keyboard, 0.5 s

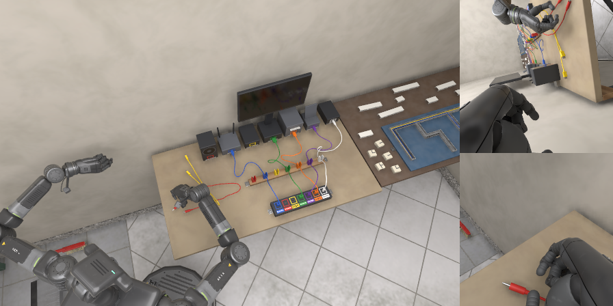R -308 1422 507, -25 94 -23, -67 0 74, 12, tips 18 28 107, 18 66 108, 6 44 74, -10 40 66, -21 39 59. L -630 1234 656, 21 53 82, -97 0 24, 30, tips 15 -16 124, 15 -77 125, 6 -44 74, -10 -40 66, -21 -39 59. Base. Camera 1461, -3 88 48, 100 4 0

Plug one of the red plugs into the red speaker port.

R> a11 f39 s12 x1 L> x1
